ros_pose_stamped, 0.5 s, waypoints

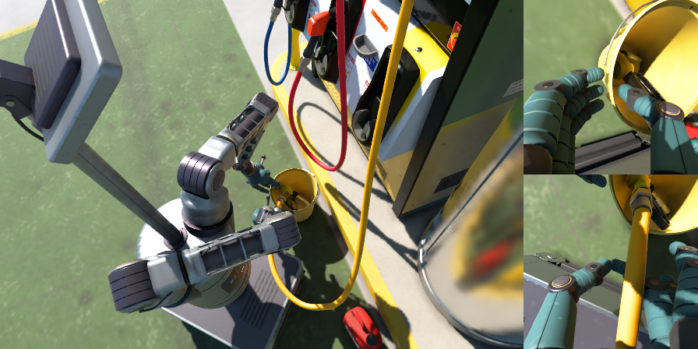R 55 389 323, -23 26 -94, 92 38 -12, 0, tips 0 -12 231, 37 124 233, 0 9 235, -37 124 232. L -40 607 248, 32 17 -93, 95 -2 33, 27, tips 0 29 232, 37 -24 233, 0 -27 234, -37 -27 234. Camera 612 -152 2184, -33 36 -87, 89 43 -16
right_pose: {position: {x: 0.0545, y: 0.3885, z: 0.3227}, orientation: {x: -0.556, y: -0.812, z: -0.045, w: 0.172}}
right_gripper: {position: 0.0000}
right_thumb: {thumb_x: 0.0000, thumb_y: -0.0119, thumb_z: 0.2308}
right_index: {index_x: 0.0368, index_y: 0.1235, index_z: 0.2328}
right_middle: {middle_x: 0.0000, middle_y: 0.0091, middle_z: 0.2349}
right_ring: {ring_x: -0.0368, ring_y: 0.1238, ring_z: 0.2324}
left_pose: {position: {x: -0.0397, y: 0.6068, z: 0.2475}, orientation: {x: 0.692, y: 0.697, z: 0.179, w: 0.056}}
left_gripper: {position: 0.0275}
left_thumb: {thumb_x: 0.0000, thumb_y: 0.0290, thumb_z: 0.2318}
left_index: {index_x: 0.0368, index_y: -0.0242, index_z: 0.2331}
left_middle: {middle_x: 0.0000, middle_y: -0.0268, middle_z: 0.2344}
left_ring: {ring_x: -0.0368, ring_y: -0.0269, ring_z: 0.2345}

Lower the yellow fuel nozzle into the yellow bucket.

right_pose: {position: {x: 0.0547, y: 0.3884, z: 0.3231}, orientation: {x: -0.557, y: -0.811, z: -0.048, w: 0.171}}
right_thumb: {thumb_x: 0.0000, thumb_y: 0.0090, thumb_z: 0.2208}
right_index: {index_x: 0.0369, index_y: 0.1234, index_z: 0.2331}
right_middle: {middle_x: 0.0000, middle_y: -0.0269, middle_z: 0.2150}
right_ring: {ring_x: -0.0369, ring_y: 0.1233, ring_z: 0.2323}
left_pose: {position: {x: -0.0397, y: 0.6070, z: 0.2477}, orientation: {x: 0.693, y: 0.696, z: 0.179, w: 0.055}}
left_gripper: {position: 0.0359}
left_thumb: {thumb_x: 0.0000, thumb_y: 0.0339, thumb_z: 0.2322}
left_index: {index_x: 0.0369, index_y: -0.0317, index_z: 0.2340}
left_middle: {middle_x: 0.0000, middle_y: -0.0305, middle_z: 0.2351}
left_ring: {ring_x: -0.0369, ring_y: -0.0307, ring_z: 0.2345}
